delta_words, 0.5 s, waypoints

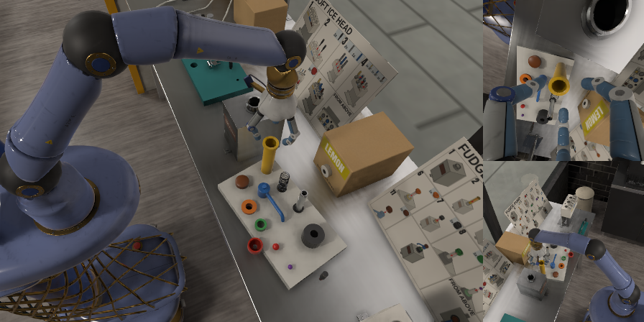R 91 649 501, 0 100 1, 95 0 30, 64, tips 0 -41 147, 35 20 146, -34 20 147. Camera 847, 1 84 54, 100 -1 0

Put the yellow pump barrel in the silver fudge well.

R left 2 down 11 near 6 tipaway 0 open 3t500498500i502501501m498501500
